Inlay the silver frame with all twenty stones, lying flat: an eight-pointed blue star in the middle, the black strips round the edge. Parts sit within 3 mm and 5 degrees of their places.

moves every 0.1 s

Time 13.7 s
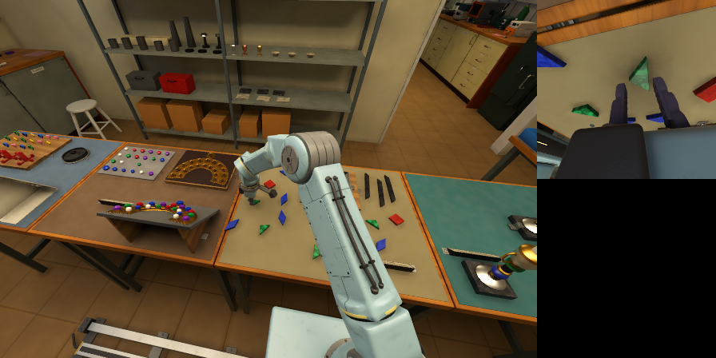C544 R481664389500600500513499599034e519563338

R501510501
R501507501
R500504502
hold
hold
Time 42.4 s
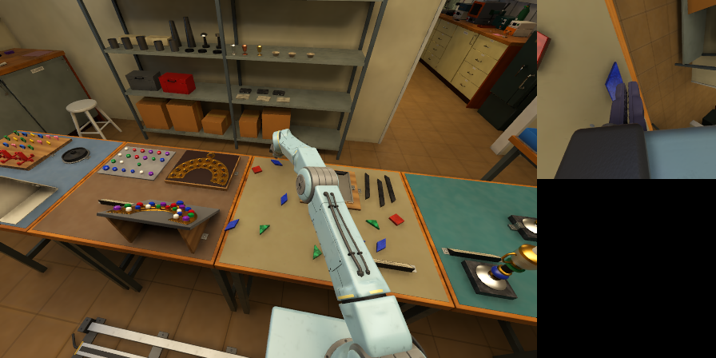C544 R507659461489583554526450582003e532601355

R498502501501500500500
hold
hold
hold
hold
R501505500
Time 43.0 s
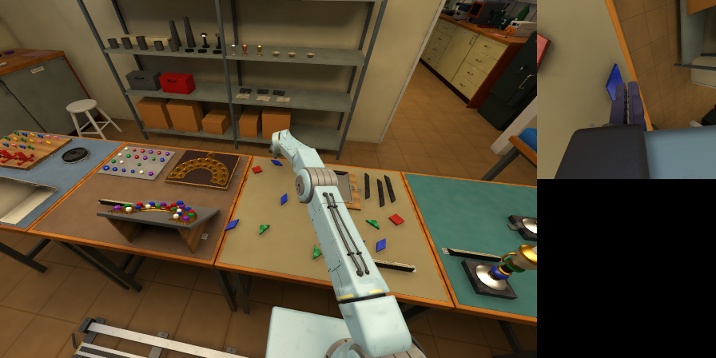C544 R506659461489583555526449582003e531602355

R501511500
R501513500
R500510500
R500506500
R500503500
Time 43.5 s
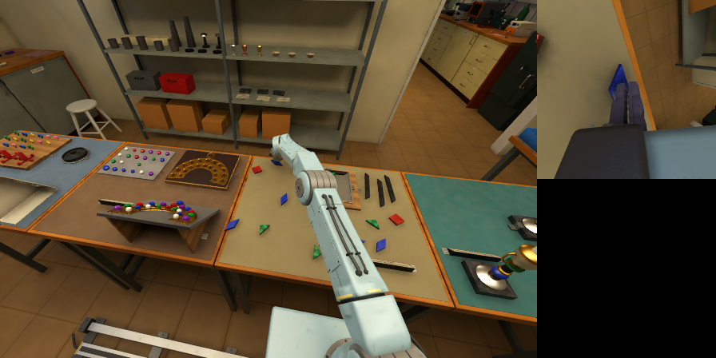C544 R507664461489583555526449582003e531605356

R499502496498500500500
R499502491496500499500
R497502485493500498500
R496502480490500498500
R496502477489500498500
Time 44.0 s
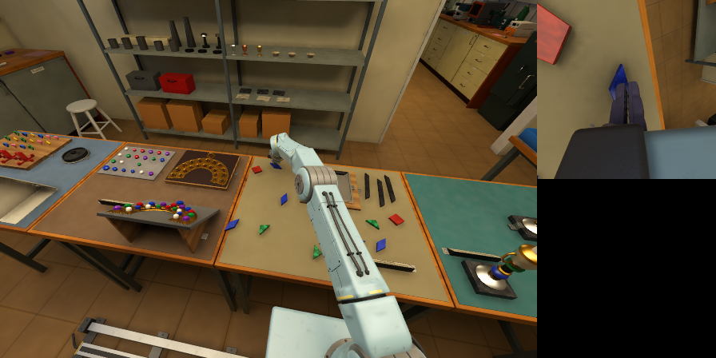C544 R505664454491589545525458587003e531600355

R497502477489500498500
R496502476488500498500
R496502476488500498500
R496502476489500498500
R497502476489500497500
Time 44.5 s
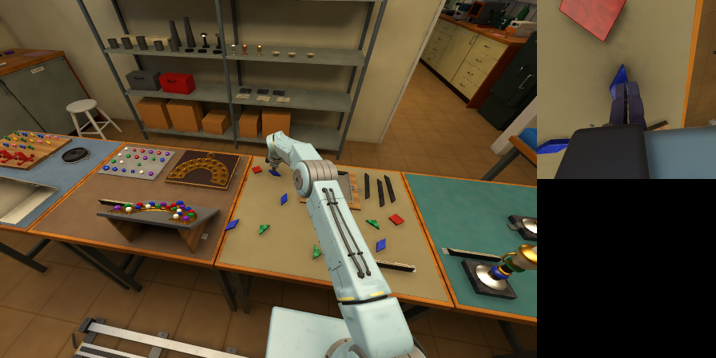C544 R504665441495597526524476594003e529593354

R497502476489500497500
R498502477489500498500
R498502482491500499500
R499501488494500499500
R499496494
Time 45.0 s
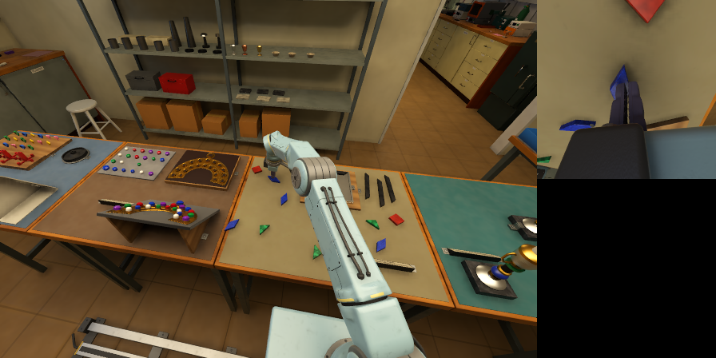C544 R503666431498599510523491597003e527590352

R500491497499500500531
R499487492496500499500
R498488487493500499500
R498493487494500499500
R500500490495500499500
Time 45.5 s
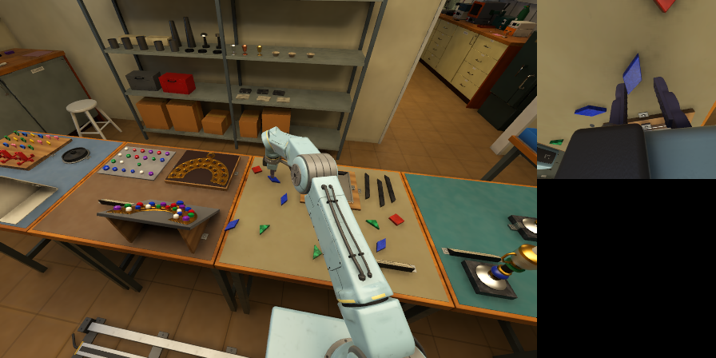C544 R502661426499600502523498597034e527586351

hold
R499500499
hold
R500500500
hold
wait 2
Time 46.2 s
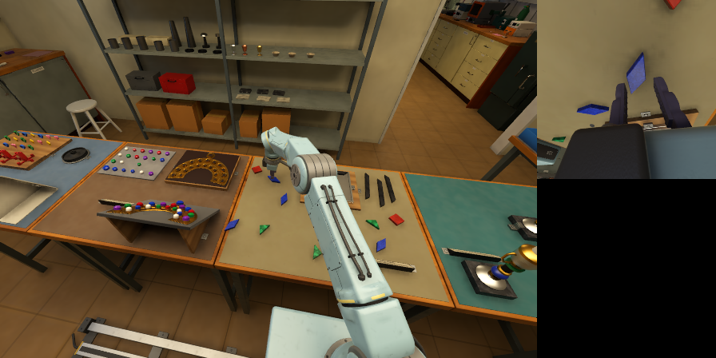C544 R502661425500600500523500597034e526587351

R502506499
R503512498
R503513498
R501510499
R500507501
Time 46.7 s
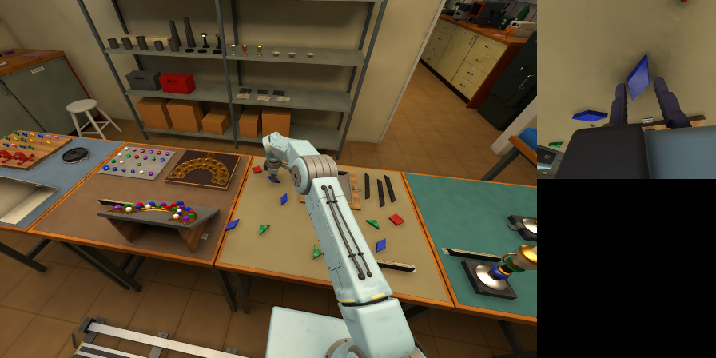C544 R503666425500600500523500597034e527588352

R500504502
hold
hold
R500500500500500500466
hold
hold
